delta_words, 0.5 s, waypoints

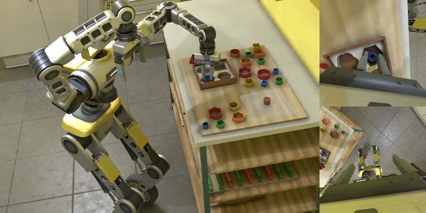R -182 831 1257, 0 100 0, -53 0 -85, 110. L 86 1199 1687, -5 99 -13, -94 0 35, 27. Base. Camera 1247, -7 62 78, 99 11 0

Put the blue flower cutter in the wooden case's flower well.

R right 0 L up 18 near 1 tipaway 0 B500500500
